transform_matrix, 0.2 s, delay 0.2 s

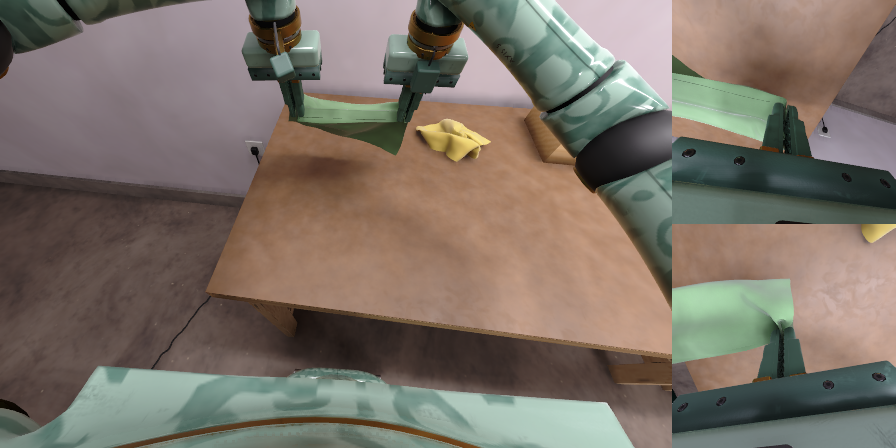R 596 -99 209, 17 3 -99, 1 -100 -3, 3. L 598 106 210, 16 -4 -99, 0 100 -4, 4. Base. Camera 169 5 480, 54 3 -84, 6 -100 0
right matrix: 0.986 0.012 0.166 0.596 0.008 -1.000 0.028 -0.099 0.166 -0.026 -0.986 0.209; gripper: 0.003
left matrix: -0.987 0.001 0.161 0.598 -0.006 0.999 -0.043 0.106 -0.161 -0.044 -0.986 0.210; gripper: 0.004
base: 0.000 0.000 0.000

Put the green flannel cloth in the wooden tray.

right matrix: 0.986 0.006 0.169 0.597 0.003 -1.000 0.018 -0.102 0.169 -0.018 -0.985 0.209; gripper: 0.004
left matrix: -0.987 -0.002 0.160 0.598 -0.008 0.999 -0.033 0.108 -0.160 -0.034 -0.987 0.209
base: 0.011 -0.082 -0.009
